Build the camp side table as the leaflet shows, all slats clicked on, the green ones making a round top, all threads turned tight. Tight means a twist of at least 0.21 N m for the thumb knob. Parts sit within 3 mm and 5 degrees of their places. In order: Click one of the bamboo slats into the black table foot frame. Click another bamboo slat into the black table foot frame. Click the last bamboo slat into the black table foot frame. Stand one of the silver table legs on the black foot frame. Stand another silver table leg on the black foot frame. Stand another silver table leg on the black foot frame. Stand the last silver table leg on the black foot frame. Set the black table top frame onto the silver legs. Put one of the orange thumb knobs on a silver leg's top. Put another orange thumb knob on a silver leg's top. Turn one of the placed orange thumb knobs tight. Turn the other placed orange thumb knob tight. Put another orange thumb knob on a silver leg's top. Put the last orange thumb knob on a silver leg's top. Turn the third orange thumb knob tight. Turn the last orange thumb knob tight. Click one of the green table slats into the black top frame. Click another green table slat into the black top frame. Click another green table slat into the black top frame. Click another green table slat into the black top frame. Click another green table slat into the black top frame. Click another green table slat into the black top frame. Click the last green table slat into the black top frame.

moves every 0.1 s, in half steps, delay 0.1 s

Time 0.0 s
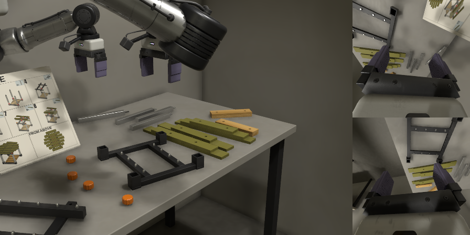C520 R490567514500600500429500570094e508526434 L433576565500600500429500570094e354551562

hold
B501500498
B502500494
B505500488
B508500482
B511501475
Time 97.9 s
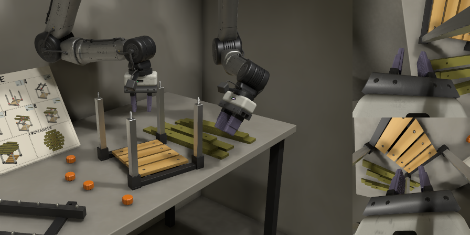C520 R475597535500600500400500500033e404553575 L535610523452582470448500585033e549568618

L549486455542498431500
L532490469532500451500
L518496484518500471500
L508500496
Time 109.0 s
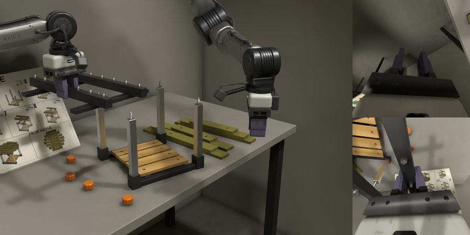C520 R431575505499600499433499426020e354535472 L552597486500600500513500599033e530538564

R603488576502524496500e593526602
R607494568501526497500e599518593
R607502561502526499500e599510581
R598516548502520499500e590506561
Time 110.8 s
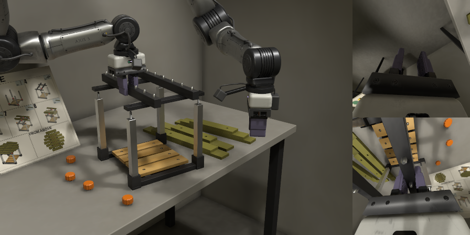C520 R466581527500600500416500446020e388542502 L552597486500600500513500599033e530538564

R503510501
R503510501
R500506500
R500502500
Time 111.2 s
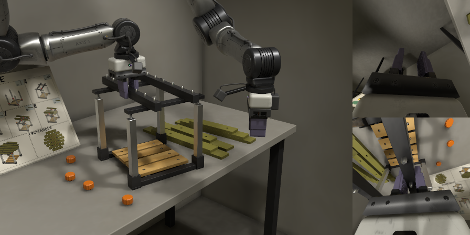C520 R466584527500600500416500446020e389542502 L552597486500600500513500599033e530538564

hold
hold
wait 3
R503496501
hold
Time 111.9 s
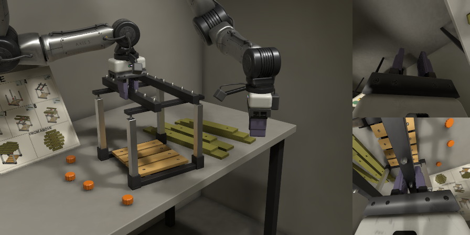C520 R466584527500600500416500446020e388542502 L552597486500600500513500599033e530538564

hold
hold
R500502500
R500506500
R500512500
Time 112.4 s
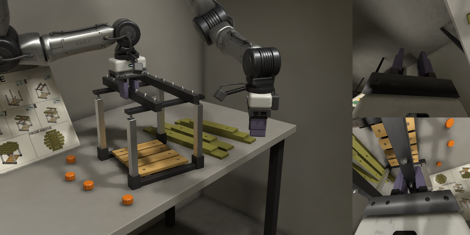C520 R466584527500600500416500446020e389542502 L552597486500600500513500599033e530538564

R500516500
R500516500
R500510500
hold
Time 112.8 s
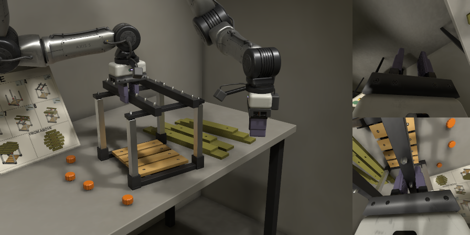C520 R466587527500600500416500446020e389543501 L552597486500600500513500599033e530538564

R500500500500500500500
hold
hold
R500502500500500500516
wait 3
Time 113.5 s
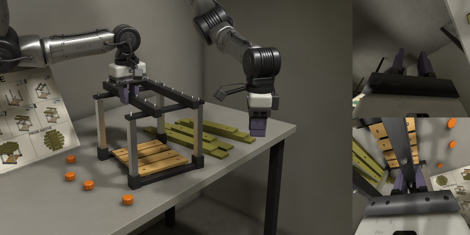C520 R466588527500600500416500446020e389543501 L552597486500600500513500599033e530538564

R500500500
hold
R500494500
R500484500
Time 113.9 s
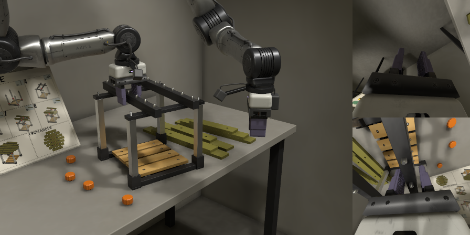C520 R466588527500600500416500446036e389543501 L552597486500600500513500599033e530538564

R500470500
R500454500
R500450500
R501460502
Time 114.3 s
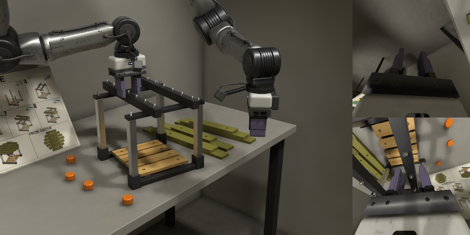C520 R466581527500600500416500446036e389542502 L552597486500600500513500599033e530538564

R500478500
R500492500
hold
hold
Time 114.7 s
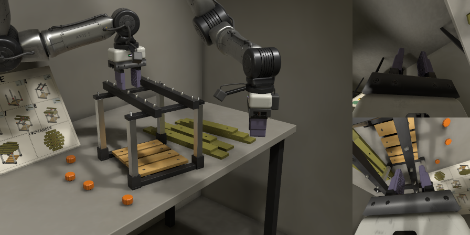C520 R466577527500600500416500446036e389542503 L552597486500600500513500599033e530538564

R500494500e498492508 L500496500
R500482500e498478508 L500482500e503482501
R500468500e501466504 L500468500e503466501
R500462500e502460499 L502462499e502458499
R500468500e502466499 L500468500e499466498
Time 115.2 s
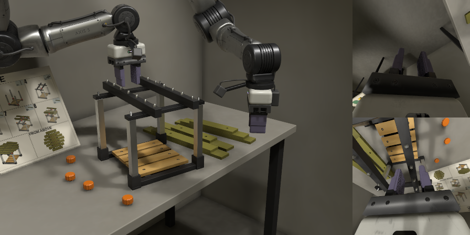C520 R466573527500600500416500446036e389538504 L552593487500600500513500599033e530535564

R500484500e502482499 Le499482498
L498496501
hold
hold
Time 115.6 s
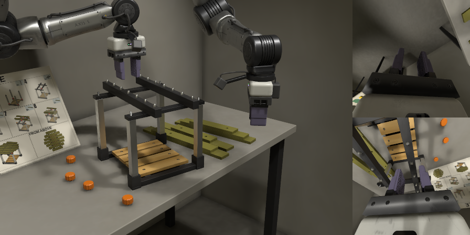C520 R467569527500600500416500446036e389534504 L552589487500600500513500599033e530530564

hold
B500500499
B500499491
B500495476
B500491458
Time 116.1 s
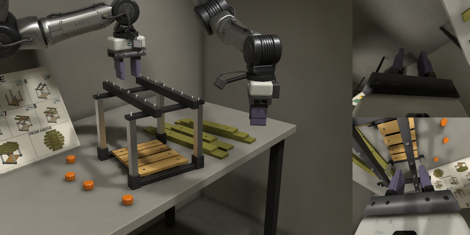C520 R467569527500600500415500447036e389534504 L552589486500600500513500599033e530530564

B501488443
B501486435
B501486433
B502487438
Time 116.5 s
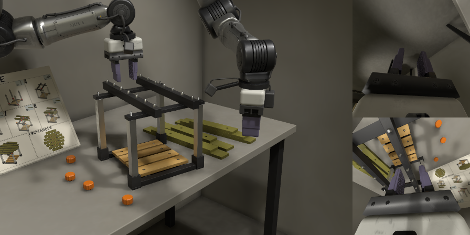C520 R465569519500600500408500460036e384534508 L543589466500600500528500596033e533530546

R499500501 B502490449
B502493466
B501497485
hold
